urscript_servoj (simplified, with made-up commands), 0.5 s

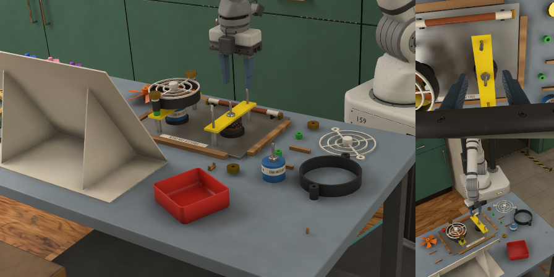R joints 21 14 111 0 55 -34, 488 -160 128, 1 0 -100, -23 97 0, 50. Torso joints 433. Base. Camera 1481 894 699, -58 -68 -44, -74 67 -7
servoj([0.3584, 0.2387, 1.9448, 0.0046, 0.9521, -0.5959])
rq_move(138)
set_torso([0.433])
set_base([0.000, 0.000, 0.0000])

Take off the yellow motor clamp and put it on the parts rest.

servoj([0.3565, 0.2901, 1.9928, 0.0022, 0.8445, -0.6013])
